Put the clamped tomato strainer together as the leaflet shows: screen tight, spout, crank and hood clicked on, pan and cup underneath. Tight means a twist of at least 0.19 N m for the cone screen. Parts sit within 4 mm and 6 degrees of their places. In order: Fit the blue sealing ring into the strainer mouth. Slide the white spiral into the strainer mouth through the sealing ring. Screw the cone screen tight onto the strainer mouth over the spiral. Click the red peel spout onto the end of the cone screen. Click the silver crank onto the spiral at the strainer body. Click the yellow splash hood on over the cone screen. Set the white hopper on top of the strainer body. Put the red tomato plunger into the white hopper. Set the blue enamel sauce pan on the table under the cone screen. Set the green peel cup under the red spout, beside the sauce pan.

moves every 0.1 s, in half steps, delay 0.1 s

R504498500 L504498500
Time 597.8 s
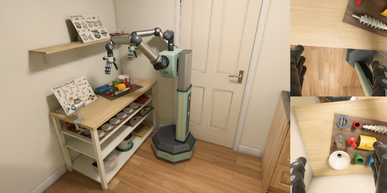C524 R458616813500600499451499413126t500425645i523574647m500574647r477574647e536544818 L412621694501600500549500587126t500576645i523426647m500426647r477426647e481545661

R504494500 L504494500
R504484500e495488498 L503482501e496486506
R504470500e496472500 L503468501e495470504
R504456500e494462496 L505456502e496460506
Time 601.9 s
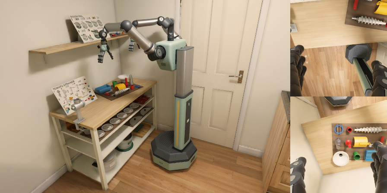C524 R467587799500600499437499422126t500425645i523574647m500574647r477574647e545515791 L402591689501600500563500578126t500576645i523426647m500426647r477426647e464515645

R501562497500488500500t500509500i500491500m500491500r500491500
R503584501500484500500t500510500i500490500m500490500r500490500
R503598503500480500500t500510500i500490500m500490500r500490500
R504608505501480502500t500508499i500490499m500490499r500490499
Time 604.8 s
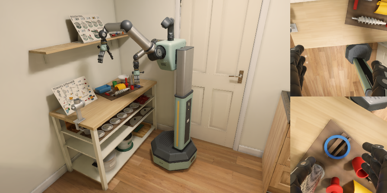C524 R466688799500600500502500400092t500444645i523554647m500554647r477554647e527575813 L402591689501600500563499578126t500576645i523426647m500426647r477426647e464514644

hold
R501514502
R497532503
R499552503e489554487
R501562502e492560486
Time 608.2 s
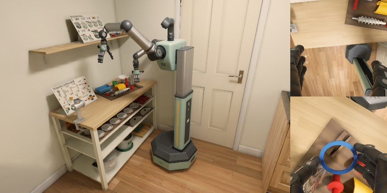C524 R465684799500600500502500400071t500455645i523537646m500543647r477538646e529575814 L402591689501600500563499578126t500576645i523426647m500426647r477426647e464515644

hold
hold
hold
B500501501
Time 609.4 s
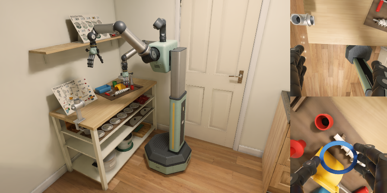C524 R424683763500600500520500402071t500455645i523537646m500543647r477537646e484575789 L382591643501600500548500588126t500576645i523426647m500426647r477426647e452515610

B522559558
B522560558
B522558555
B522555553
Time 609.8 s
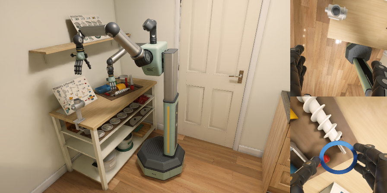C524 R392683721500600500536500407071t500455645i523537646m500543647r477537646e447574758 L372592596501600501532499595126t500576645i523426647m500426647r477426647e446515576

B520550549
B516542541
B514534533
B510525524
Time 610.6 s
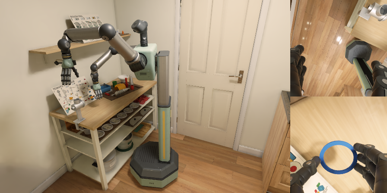C524 R370683680500600500550500414071t500455645i523537646m500543647r477537646e418574725 L370591553501600501516499599126t500576645i523426647m500426647r477426647e446514545

hold
hold
hold
hold
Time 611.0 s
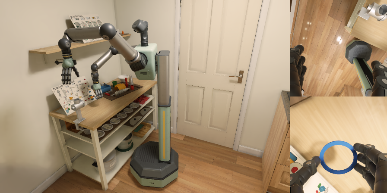C524 R370683680500600500550500414071t500455645i523537646m500543647r477537646e418575725 L369592553501600501516499599126t500576645i523426647m500426647r477426647e445515545

hold
hold
hold
R500496494492498507500
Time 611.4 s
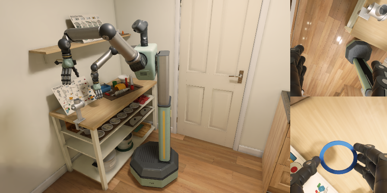C524 R370683680500600500550500414071t500455645i523537646m500543647r477537646e418575725 L370591554501600500516500599126t500576645i523426647m500426647r477426647e446515545

R498496484483494517500
R497494475475490525500
R494492468467488532500
R493490464462488536500
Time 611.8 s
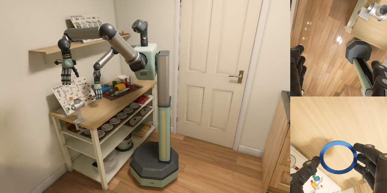C524 R368682674483597482557495418071t500455645i523537646m500543647r477537646e422576738 L370591553501600501516499599126t500576645i523426647m500426647r477426647e446515545

R495490464460486537500
R492490462461486538500
R491492461461486538500e537552558
R491492461461486538500e535556547
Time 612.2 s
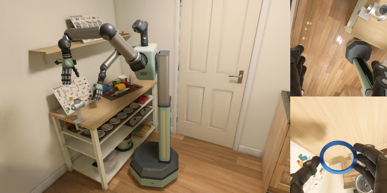C524 R365679665461580454567490426071t500455645i523537646m500543647r477537646e430584754 L370591553501600500516499599126t500576645i523426647m500426647r477426647e445515545

R490494463461486538500e532564533
R490494463461486538500
R488492464461488538500
R489494461459488539500
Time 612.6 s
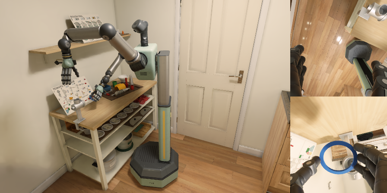C524 R362677656448550431576490436071t500455645i523537646m500543647r477537646e436599759 L370591553501600500516499599126t500576645i523426647m500426647r477426647e445515545

R489494461459486539500
R489494459461486538500
R489494461465488537500
R493496471473490530500
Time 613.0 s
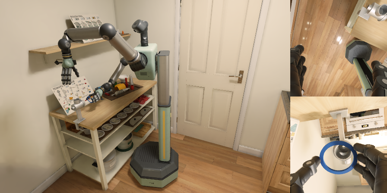C524 R358675648447514416584496446071t500455645i523537646m500543647r477537646e439617751 L370591553501600500516499599126t500576645i523426647m500426647r477426647e445515545

R497496480482494520500
R501496491489498511500
hold
hold
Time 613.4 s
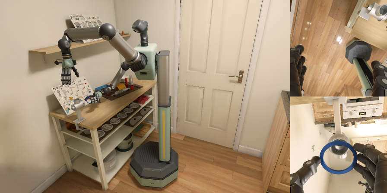C524 R358674645449501414586499449071t500455645i523537646m500543647r477537646e440624745 L370591553501600500516499599126t500576645i523426647m500426647r477426647e445515545

hold
R493498488500498500500
R484496470502498499500
R476492454
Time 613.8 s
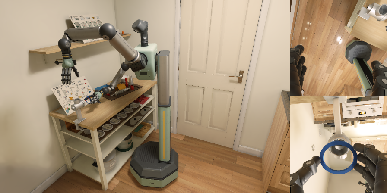C524 R356674642449502414586499449071t500455645i523537646m500543647r477537646e439625742 L370591553501600500516500599126t500576645i523426647m500426647r477426647e445515545

R471492447e474502444
R476494454500498500500
R483496468
R495498487
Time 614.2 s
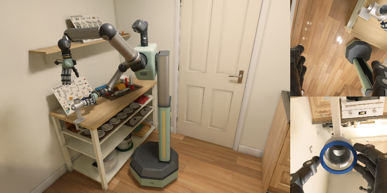C524 R350673632450502413587499450071t500455645i523537646m500543647r477537646e435625732 L369591553501600500516499599126t500576645i523426647m500426647r477426647e445515545

R501496497
hold
hold
hold
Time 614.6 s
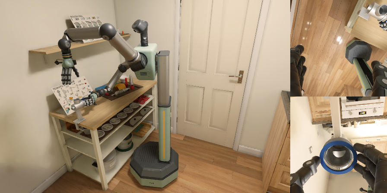C524 R350673631450502413587499450071t500455645i523537646m500543647r477537646e435625732 L370591553501600500516500599126t500576645i523426647m500426647r477426647e445515545

R499498498
R499498496
R499498496
R498498494
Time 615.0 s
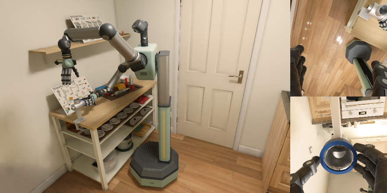C524 R349673630450502413587499450071t500455645i523537646m500543647r477537646e434626731 L370591553501600500516499599126t500576645i523426647m500426647r477426647e445515545

R498498494
R500498494
R499498496500502500500
R499498496
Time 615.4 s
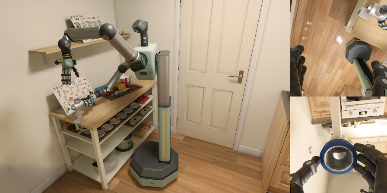C524 R348673629450502414586499450071t500455645i523537646m500543647r477537646e434626729 L370591553501600500516499599126t500576645i523426647m500426647r477426647e445515545

R498498494
R498498494r500497500
R500498494
R500498496
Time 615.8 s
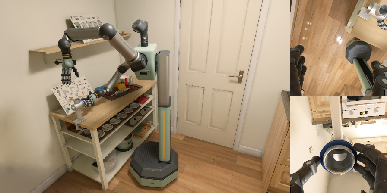C524 R347673627450502414586499450071t500455645i523537646m500543647r477538646e434626727 L370591553501600500516499599126t500576645i523426647m500426647r477426647e445515545

R499498498
hold
R503498501
hold
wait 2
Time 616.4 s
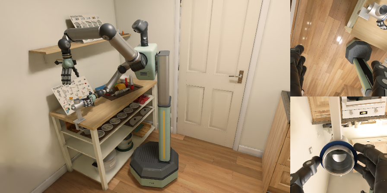C524 R347673627450502414586499450071t500455645i523537646m500544646r477538646e434627726 L370591553501600500516499599126t500576645i523426647m500426647r477426647e445515545

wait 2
R501496502m500490499
Rt500504500i500499500m500495500r500499500
Rt500499500i500501500m500500501r500501500
Rm500501500
Rt500499500i500501500r500501500
Rt500499500i500501500m500501500r500501500
Rt500498500i500502500m500501500r500502500
Rt500495500i500507500m500505500r500506500
Rt500492500i500513500m500508500r500512500
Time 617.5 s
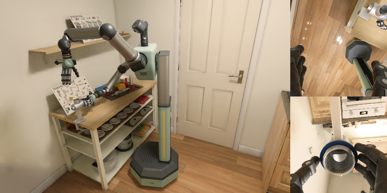C524 R347673627449502414586499449077t500452645i523541646m500547647r477541646e434626727 L370591553501600500516499599126t500576645i523426647m500426647r477426647e445515545

Rt500492500i500512500m500508500r500512500
Rt500495500i500508500m500504500
Rt500498500m500501500r500504500
Rm500499500
